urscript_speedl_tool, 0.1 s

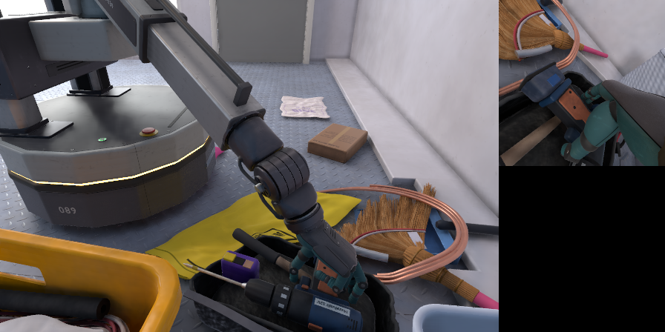R 130 456 353, -14 98 -13, 95 10 -29, 91, tips 15 -6 122, 24 100 120, 7 100 123, -8 31 78, -18 32 70. Camera 559, -1 50 86, 100 1 0

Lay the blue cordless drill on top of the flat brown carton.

speedl(in_tool([0.008, 0.002, -0.002, 0.02, -0.07, 0.23]), a=5)
rq_move(7)
set_thumb([0.000, 0.000, 0.000])
set_index([0.000, 0.000, 0.000])
set_middle([0.000, 0.000, 0.000])
set_ring([0.000, 0.000, 0.000])
set_little([0.000, 0.000, 0.000])
